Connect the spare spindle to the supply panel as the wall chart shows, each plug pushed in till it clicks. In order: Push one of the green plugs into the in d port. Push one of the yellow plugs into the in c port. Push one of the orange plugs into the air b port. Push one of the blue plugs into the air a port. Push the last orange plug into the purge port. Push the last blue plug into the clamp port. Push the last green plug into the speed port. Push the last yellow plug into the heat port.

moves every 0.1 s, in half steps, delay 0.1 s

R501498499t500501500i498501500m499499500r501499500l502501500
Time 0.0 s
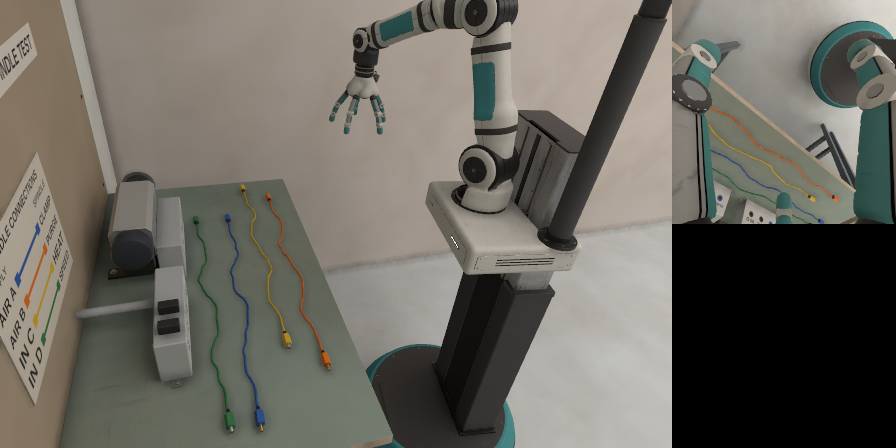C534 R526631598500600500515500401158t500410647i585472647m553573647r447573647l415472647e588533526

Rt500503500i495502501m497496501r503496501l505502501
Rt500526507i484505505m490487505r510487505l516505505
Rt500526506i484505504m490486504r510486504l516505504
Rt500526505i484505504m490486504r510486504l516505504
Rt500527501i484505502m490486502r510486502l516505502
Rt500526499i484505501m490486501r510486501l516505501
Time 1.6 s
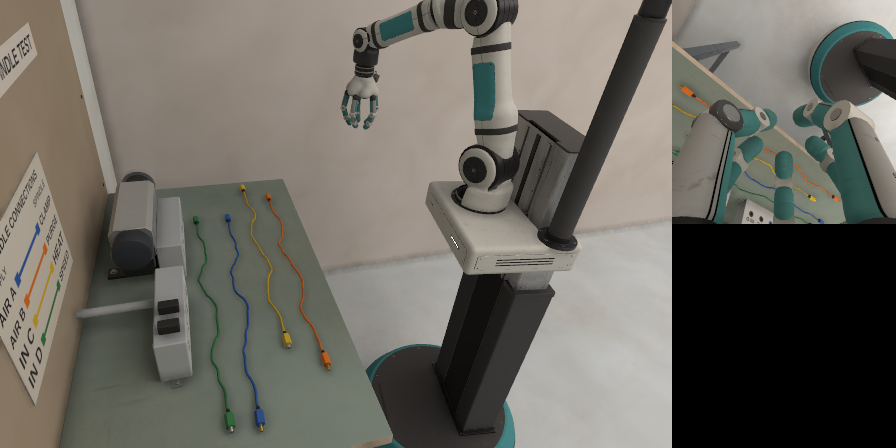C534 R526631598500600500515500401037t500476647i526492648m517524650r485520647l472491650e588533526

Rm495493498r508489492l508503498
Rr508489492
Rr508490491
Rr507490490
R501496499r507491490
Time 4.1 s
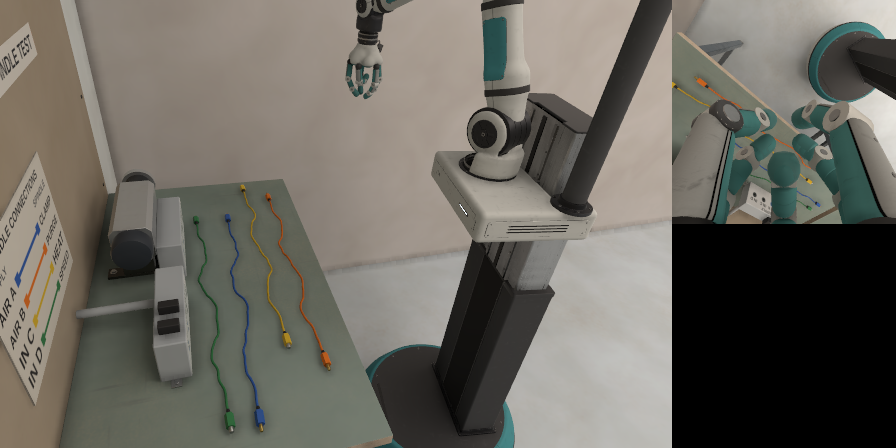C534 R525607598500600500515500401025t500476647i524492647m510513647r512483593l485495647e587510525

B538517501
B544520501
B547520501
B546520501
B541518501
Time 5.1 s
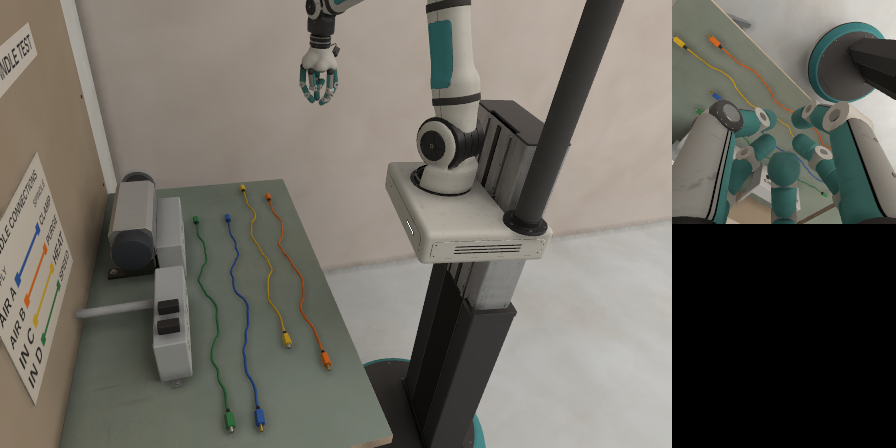C534 R492607576500600500515500401025t500476647i524492647m510513647r512483593l485495647e555509504

hold
hold
hold
hold
hold
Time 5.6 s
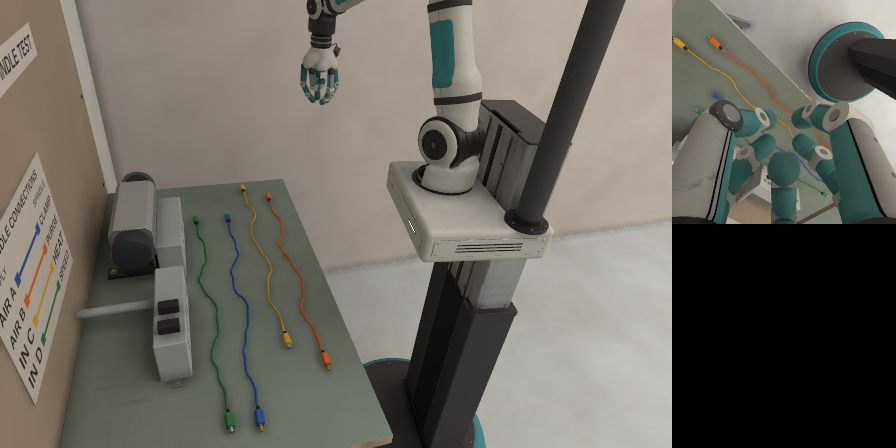C534 R492608577500600500515500401025t500476647i524492647m510513647r512483593l485495647e554510505

hold
R499504487499498499500
R496512473496498499500
R493526448490510499500
R490538425486526500500
R485548404482538499500
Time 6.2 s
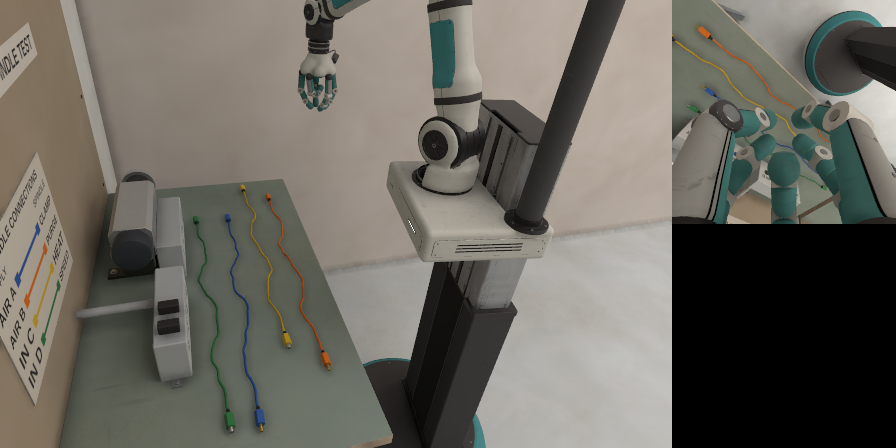C534 R491612569501600495510495401025t500476647i524492647m510513647r512483593l485495647e554509504

R483552393477542497500
R481554388475544494500
R481556388475544492500
R481558388476544487500
R481558388479542485500
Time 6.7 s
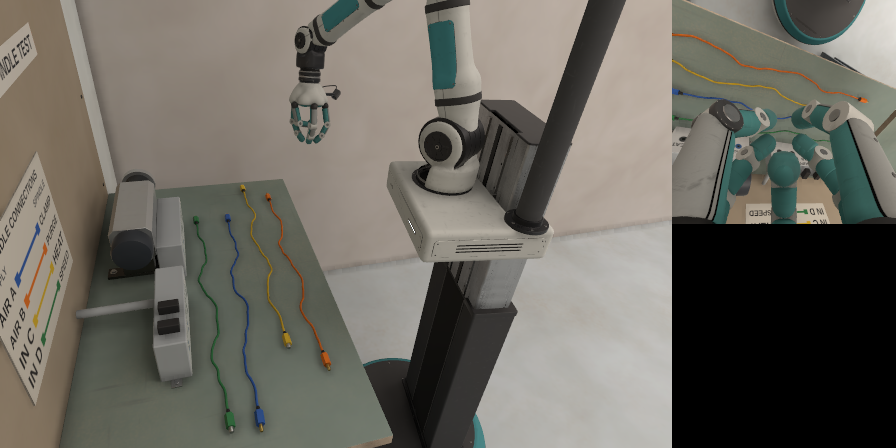C534 R486626540500597475471476407025t500476647i524492647m510513647r512483593l485495647e552509502

R481556388479540482500
R481556388479540479500
R478556388480538475500
R478556388481536473500
R480556387486536472500
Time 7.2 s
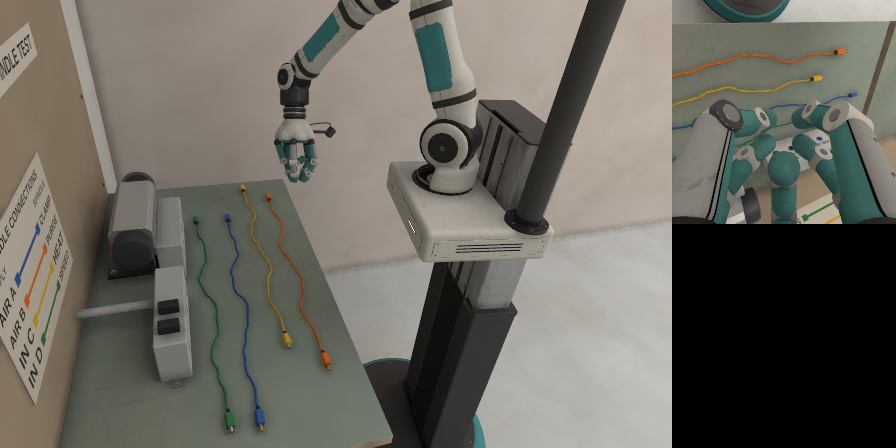C534 R481641510507590457435472429025t500476647i524492647m510513647r512483593l485495647e541513502

R480556387487536470500
R477556387490534470500
R477556387491532469500
R478556388496532467500
R478558388497530469500
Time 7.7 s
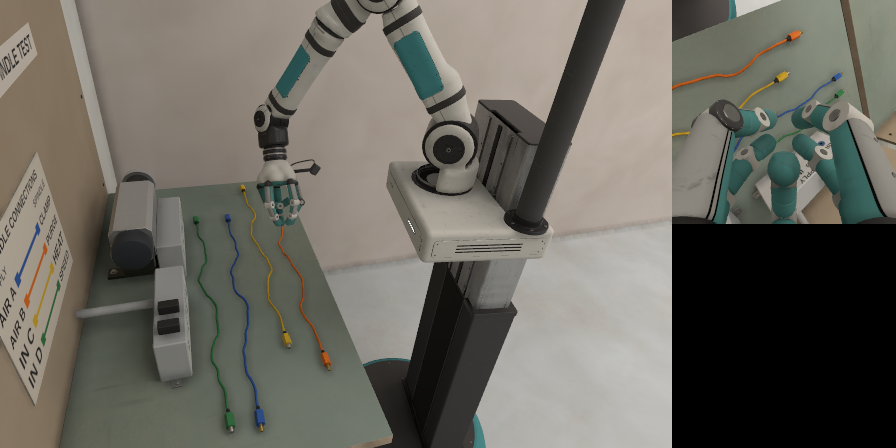C534 R475655482516583447413487453025t500476647i524492647m510513647r512483593l485495647e524521499

R478558388498530470500
R478558388501532470500
R478558388504532470500
R478558388503530472500
R478558388504530473500
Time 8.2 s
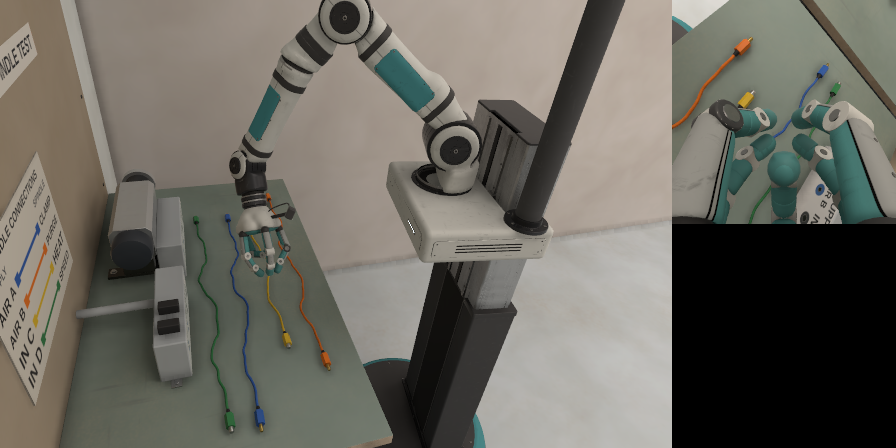C534 R469672449525577442403518482025t500476647i524492647m510513647r512483593l485495647e506534487

R477560390506532475500
R477560390506534475500
R478562391506534475500
R480562393504534476500
R478564394506534477500
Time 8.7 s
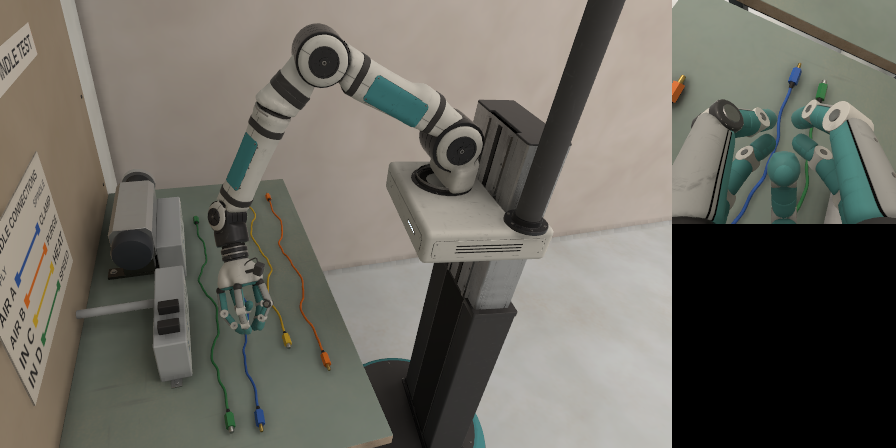C534 R464688419527574439410542511025t500476647i524492647m510513647r512483593l485495647e495550471

R480566398504532479500
R480566404503530480500
R483562421501524487500
R487554442501514493500
R494540466
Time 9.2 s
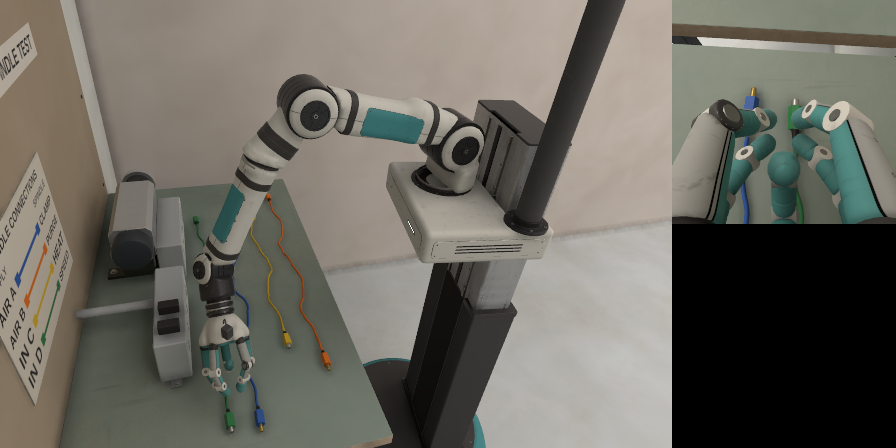C534 R459706395524573436424556534025t500476647i524492647m510513647r512483593l485495647e491570455

R497526483
R499512496497500503500
hold
hold
hold
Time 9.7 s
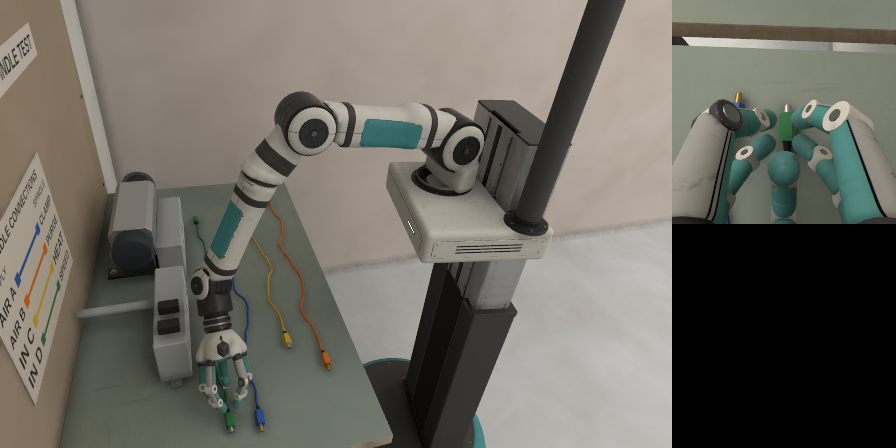C534 R458711391524572435425556534025t500476647i524492647m510513647r512483593l485495647e491577452

hold
hold
R501496504
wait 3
R499506501
R497516503
R497524503
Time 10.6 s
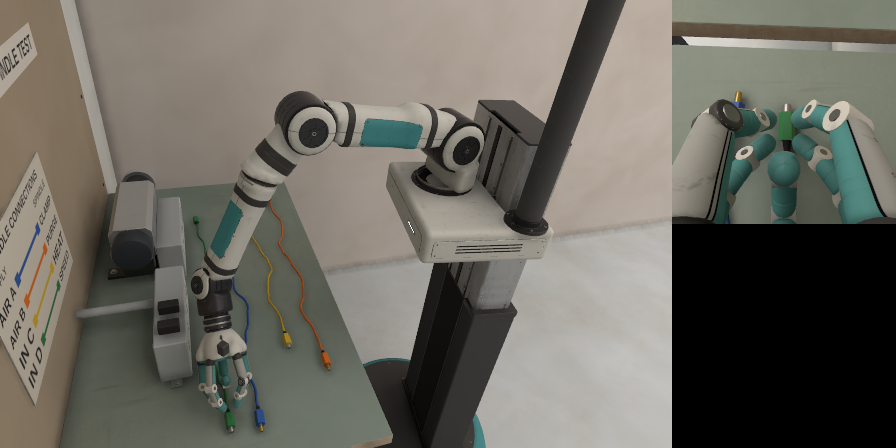C534 R458711391524572435425556534025t500476647i524492647m510513647r512483593l485495647e490578452

R499526501499500499500
R500522503
R500514503500500500500
hold
hold
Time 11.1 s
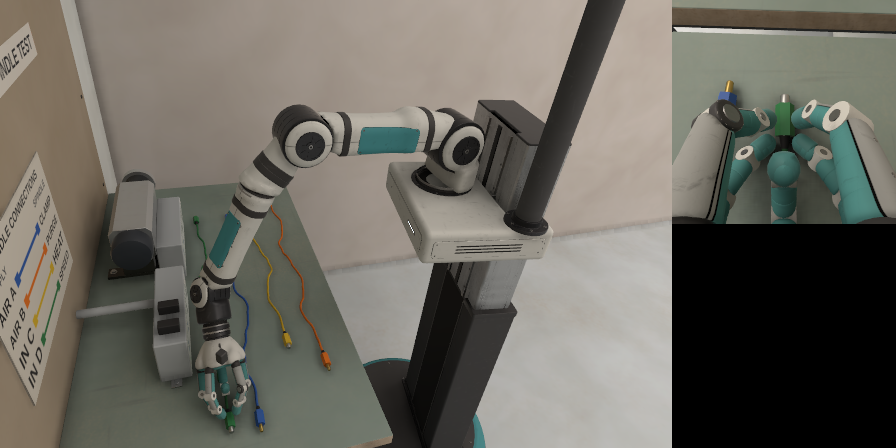C534 R457717391525572435425557534025t500476647i524492647m510513647r512483593l485495647e489584452

hold
R503498503t500504500i496502500m492489494l512504494
hold
R501498501i496501500m492490494l512504494
Rm491490491l512504492
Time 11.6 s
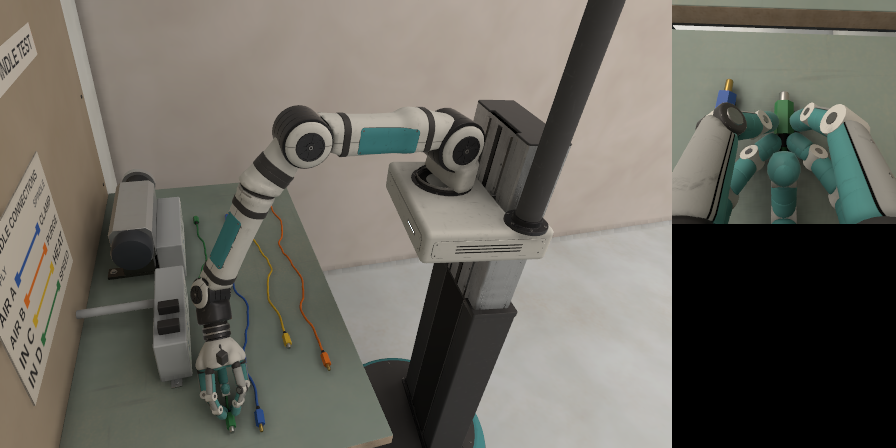C534 R457718392524572435425557534019t500479647i521494647m507507645r512483593l490496644e489584452

Rl512505491
hold
Rm490492492l510506493
Rm492494494
hold
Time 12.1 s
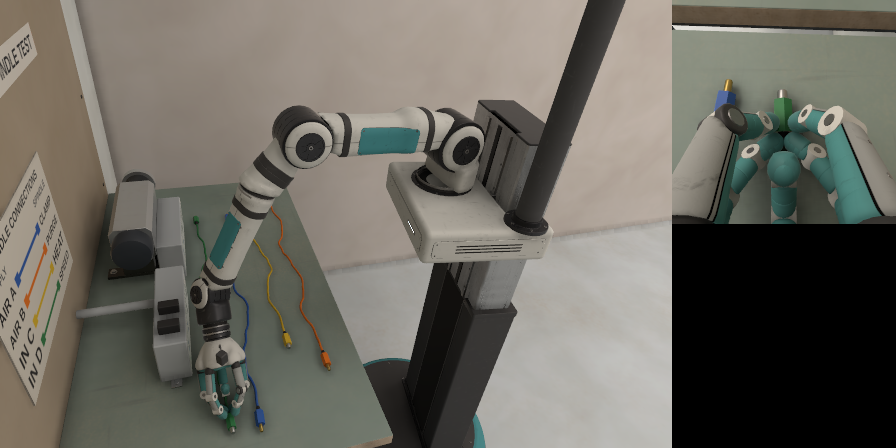C534 R457718391524572435425557534017t500480647i519494647m506505643r512483593l493496643e489584452

hold
R501484504
R501470507501502501500
R499450521511508500500
R496438538521514498500
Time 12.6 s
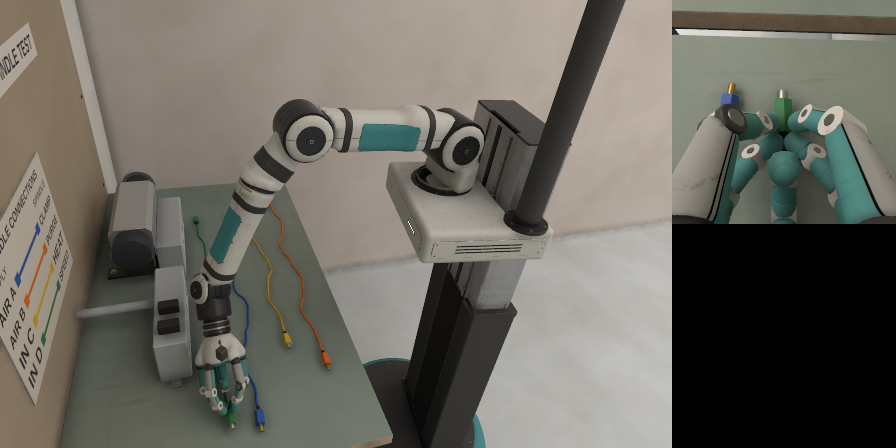C534 R457714392523573436425556536017t500480647i519494647m506505643r512483593l493496643e490581452

R493438555534522500500
R493450566545528503500
R490464572548534505500
R488474575544538510500
R490482578540540514500
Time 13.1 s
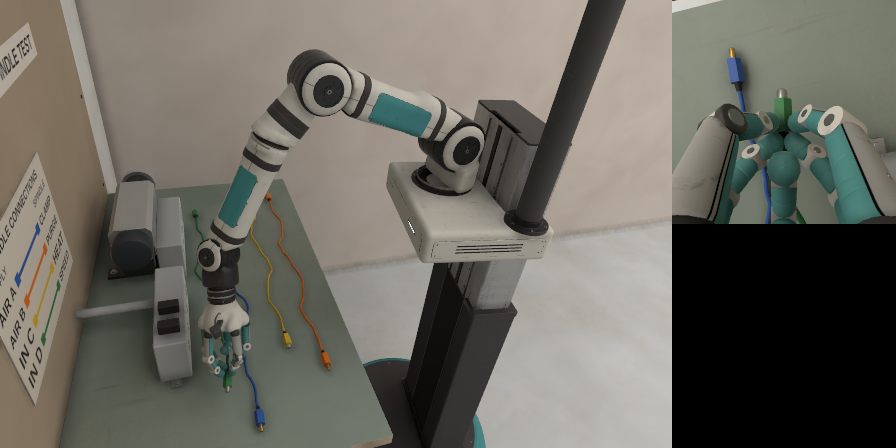C534 R454702409508591460438536569017t500480647i519494647m506505643r512483593l493496643e496558454

R490486578533540518500
R489490576526540520500
R489492576520540523500
R489496576513542524500
R489498579504544524500
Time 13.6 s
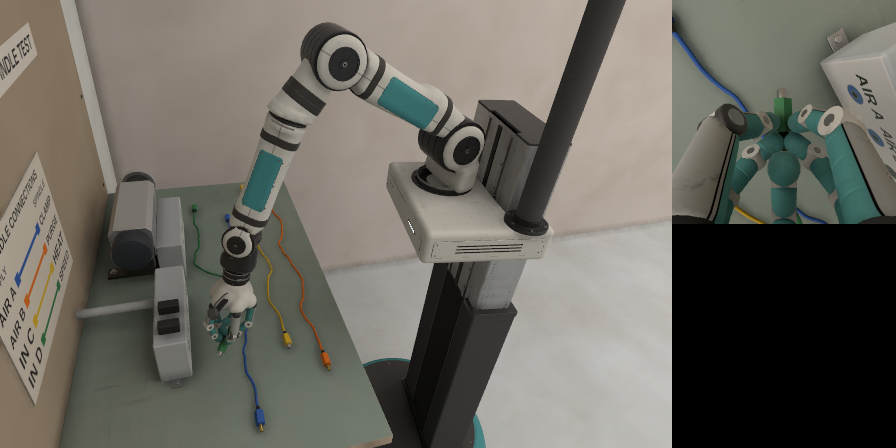C534 R450699429482597484465508593017t500480647i519494647m506505643r512483593l493496643e502547456

R489500574500538520500
R492504562494530517500
R496506552493526516500
R493504558487532516500
R486502571479538518500
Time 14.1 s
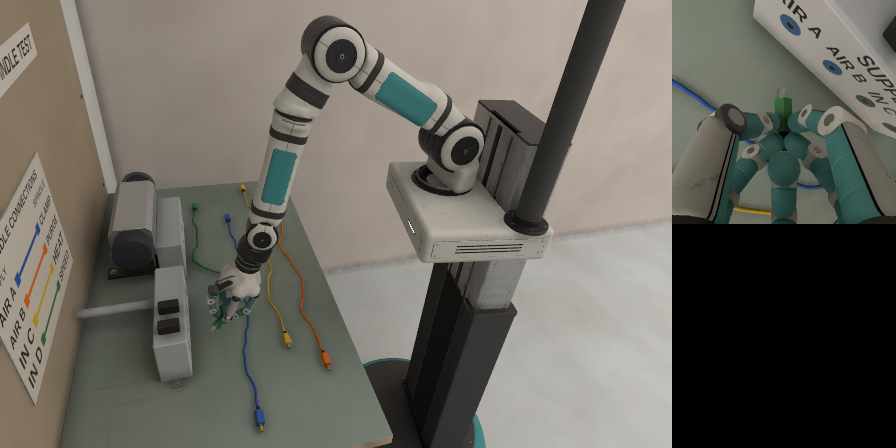C534 R446699445463592491494508600017t500480647i519494647m506505643r512483593l493496643e501545461

R481504579473542521500
R479508581468544519500
R476508575463544517500
R475510568462540516500
R471512558463534514500
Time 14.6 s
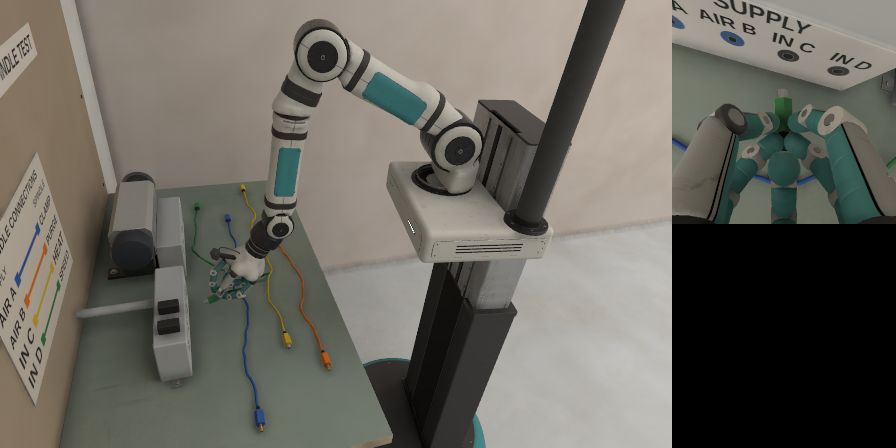C534 R439701465444581484528537589017t500480647i519494647m506505643r512483593l493496643e495549475

R466516545469526511500
R466516531479516510500
R472514514490508507500
R482508504
R492502500500500503500
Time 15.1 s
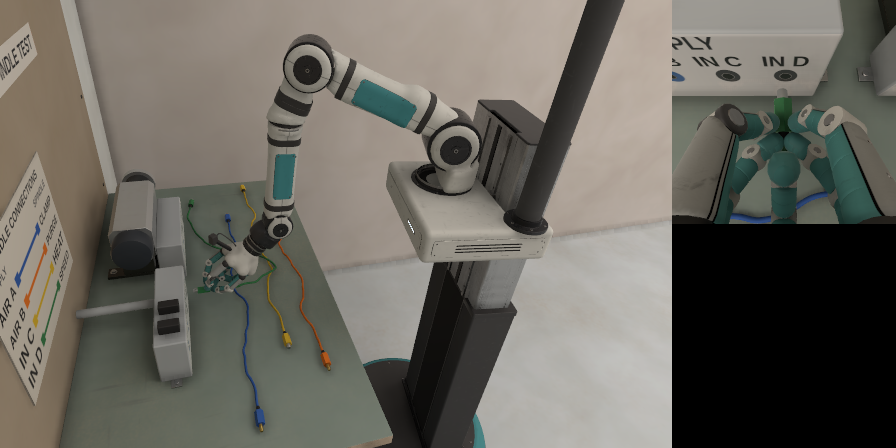C534 R431705473434572479538556574017t500480647i519494647m506505643r512483593l493496643e490559486

hold
hold
hold
hold
R494496497501504493500
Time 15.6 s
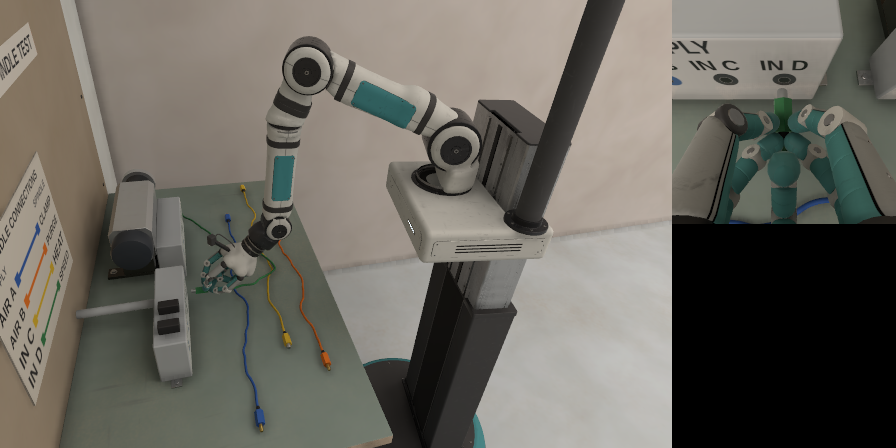C534 R430705473434572479537556574017t500480647i519494647m506505643r512483593l493496643e489560486

R487496496504508487500
R487496496
R492496497
R492496497
R490496499
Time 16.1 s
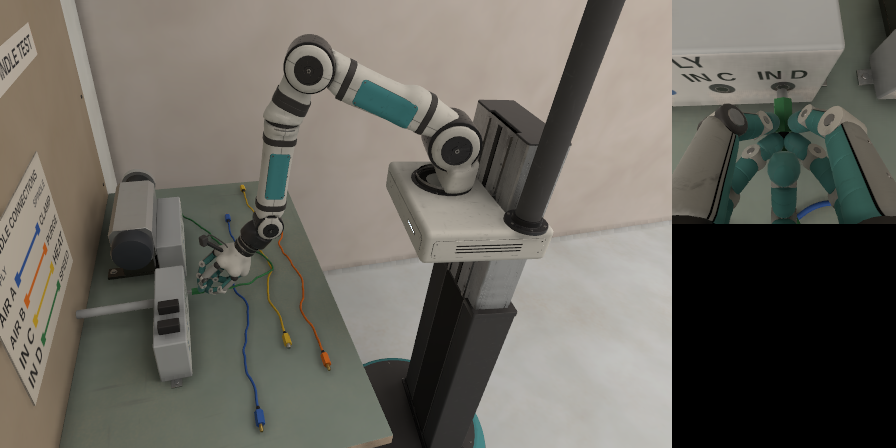C534 R427705472437576483543552573017t500480647i519494647m506505643r512483593l493496643e490558484

R490498499
R489496497
R484494496500500503500
R482492496499498507500
R477492494496496510500m494491493l510502494
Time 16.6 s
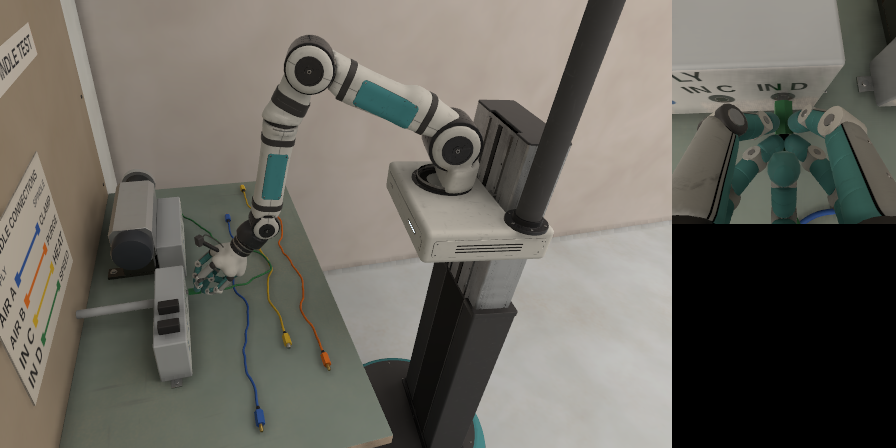C534 R425704471437576483543553573017t500480647i519494647m504508644r512483593l492499643e490558483

R473492493496496510500m496490493l511500494
R469490492497496511500l512498494
R472492492497494511500m495489493l511501493
R465490490
R460490489
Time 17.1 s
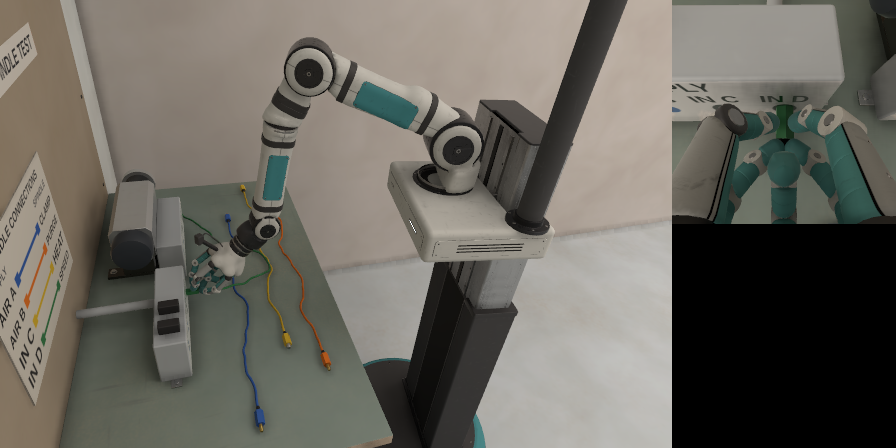C534 R423703471434572479538556574020t500480647i519494647m502512644r512483593l489503644e489560484

R462492487499500507500
R466496489
R479502493
R490506499
R501510501
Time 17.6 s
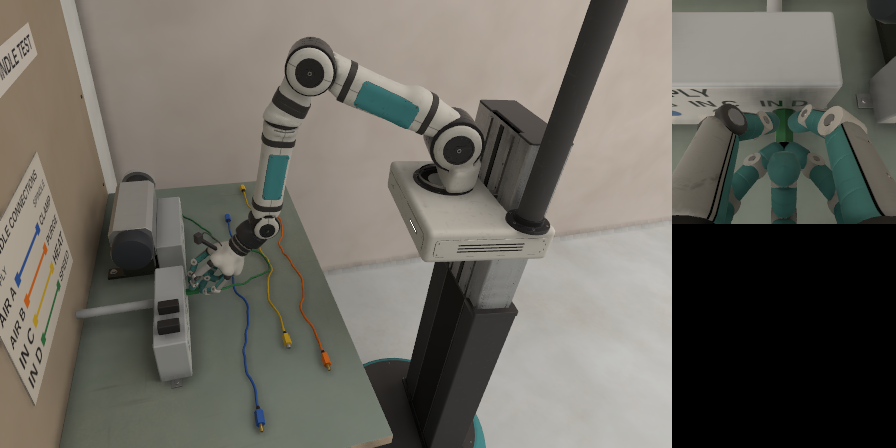C534 R422703470433571479537557573021t500480647i519494647m500514644r512483593l487505644e489560484

R508510503
R506506500l511502494
hold
R500498500
hold
Rt500496500i504499500m503505500l493498500
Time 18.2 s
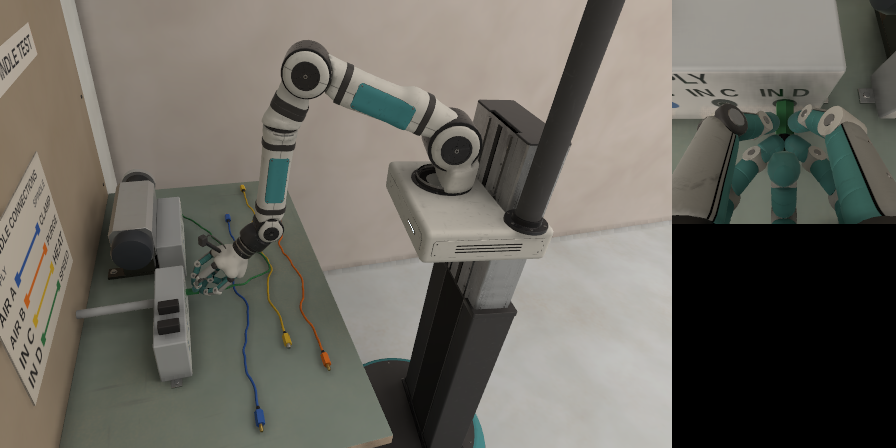C534 R424705471432570478536558573017t500480647i519494647m504508643r512483593l492499643e489561485

Rm504506500
hold
R501500501m504505500l492497501
Rm503503502l496498503
Rm502501503l499499503
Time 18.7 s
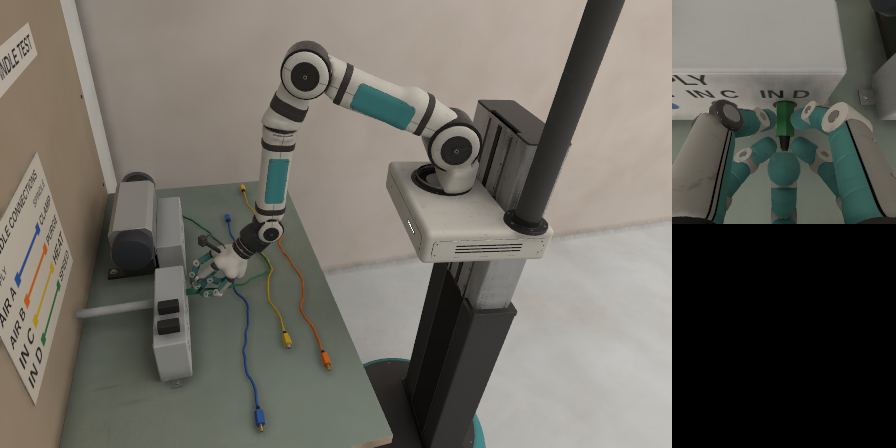C534 R424705471431569478535558573025t500476647i523492647m509514643r512483593l484496643e489562485

Rm500498502l503500502
Rm499498502l502500501
hold
Rm500500501
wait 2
R507486501
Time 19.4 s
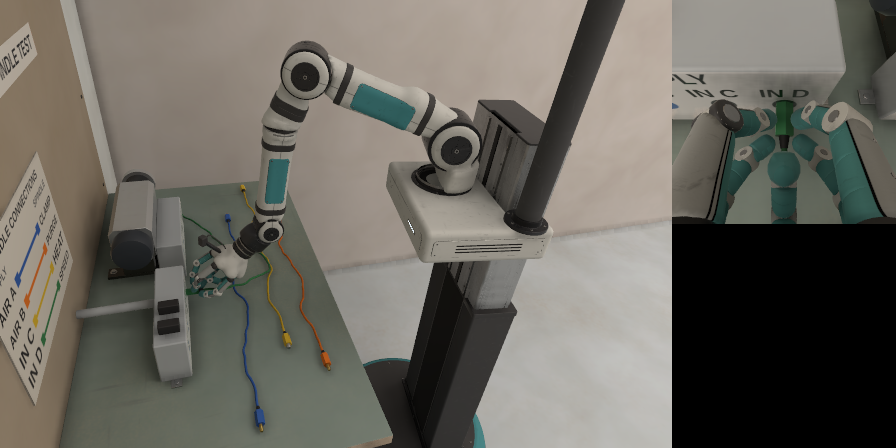C534 R424705471431569478535558573025t500476647i523492647m509513647r512483593l484495646e489562485

R516472501500498500500
R537458497501486499500
R558452490501472499500
R575460481501456499500
R585476474500444497500
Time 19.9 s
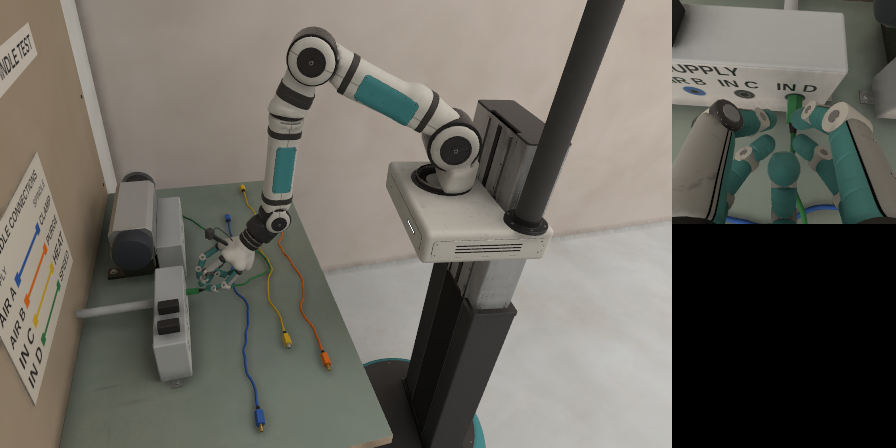C534 R431697470434570472528557577025t500476647i523492647m509513647r512483593l484495646e492553487

R586490473500440497500
R582498471500438497500
R579504471500436497500
R576508471499436499500
R572512473499438499500
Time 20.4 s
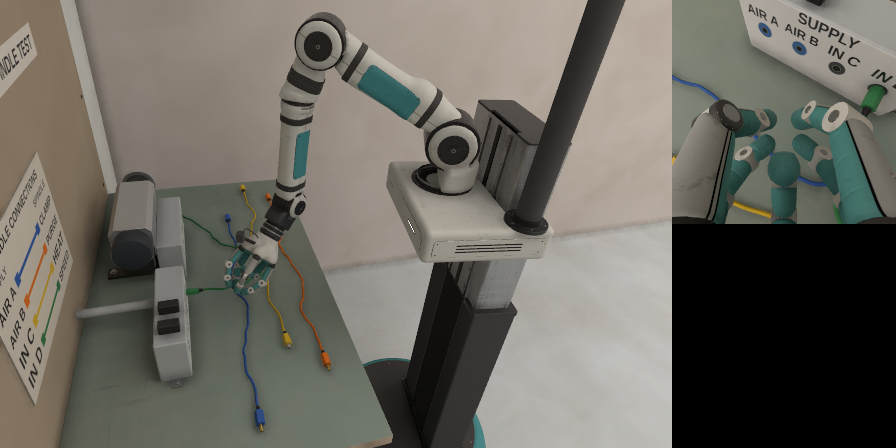C534 R453694461458572444486556582025t500476647i523493647m510513647r512483593l484495646e495549495

R566516473499438499500
R564520473500436500500
R559522474500436500500
R555526476500438500500
R551530477501442501500
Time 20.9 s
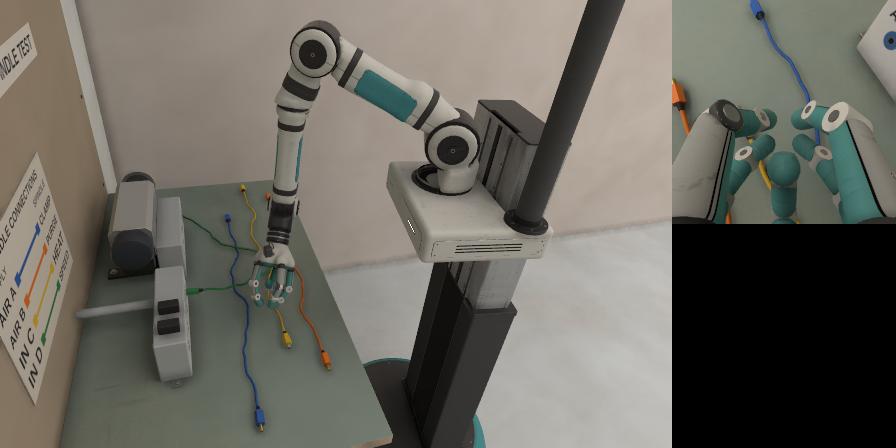C534 R471699454495572430445556562025t500476647i523493647m510513647r512483593l484495646e493554495

R542534480500452500500
R531536486501464499500
R518532493501480499500
R511524497500494497500
R506514500
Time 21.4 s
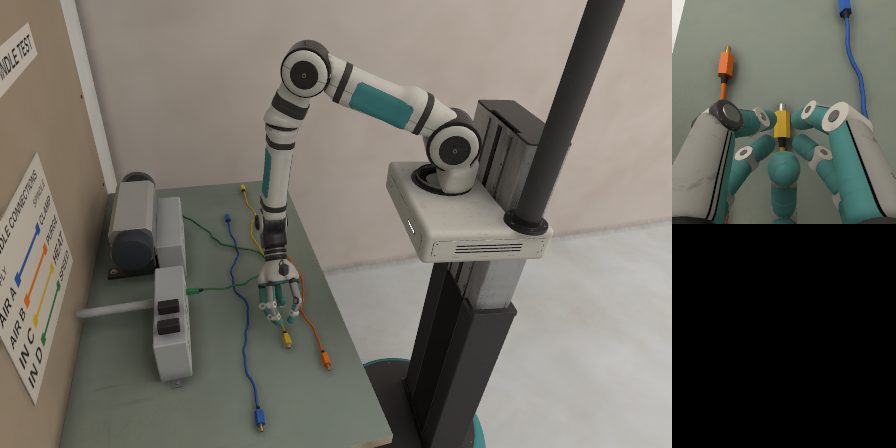C534 R481708449521572434426556537025t500476647i523493647m510513647r512483593l484495646e488563490

hold
hold
hold
R503506500
R501518499
R501528499
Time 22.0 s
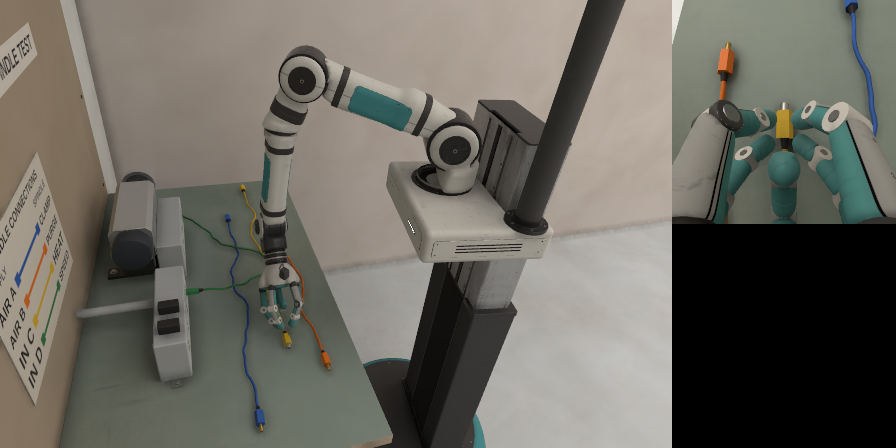C534 R482711449522572434426556537025t500476647i523493647m510513647r512483593l484495646e487566490

R501530499500498503500
R501524499
R501516501500500500500
hold
R501500501
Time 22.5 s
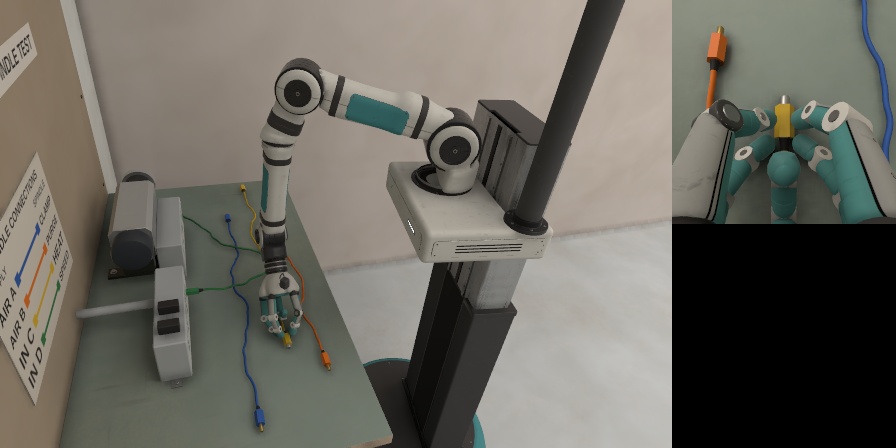C534 R482717448522572434425556536025t500476647i523493647m510513647r512483593l484495646e485572489

hold
hold
Rt500504500i496501500m496494500l507502500
Rm493490494l511503495
Rm492489493l512504494
Rm492489492l513504492
